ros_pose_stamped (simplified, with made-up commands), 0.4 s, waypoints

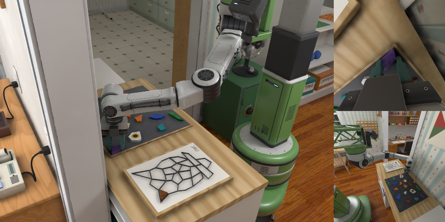R 900 23 27, 0 0 -100, 88 -48 0, 36. Base. Camera 1259 920 818, -46 -70 -55, -84 54 3
pose: {position: {x: 0.9001, y: 0.0231, z: 0.0271}, orientation: {x: -0.860, y: -0.511, z: -0.001, w: 0.001}}
gripper: {position: 0.0363}
base: {forward: 0.0000, left: 0.0000, turn_left: 0.000}

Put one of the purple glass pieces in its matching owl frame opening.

pose: {position: {x: 0.8995, y: 0.0230, z: 0.0340}, orientation: {x: -0.860, y: -0.511, z: -0.002, w: 0.001}}
gripper: {position: 0.0291}
